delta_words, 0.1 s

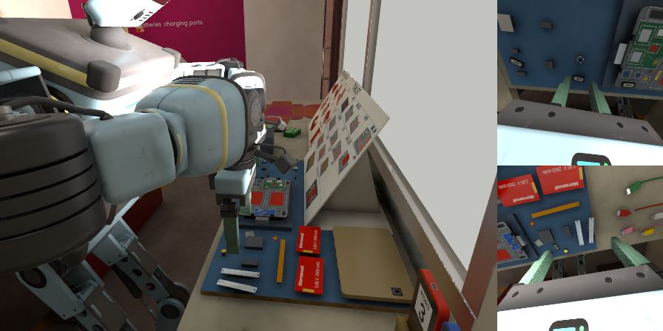R -29 327 480, 0 100 0, -16 0 -99, 110. L 2 407 923, 0 100 0, -29 0 -96, 35. Base. Camera 460, -2 40 92, 100 4 0

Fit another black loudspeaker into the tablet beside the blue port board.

R right 0 L right 1 down 7 away 2 cw 1 B500500500
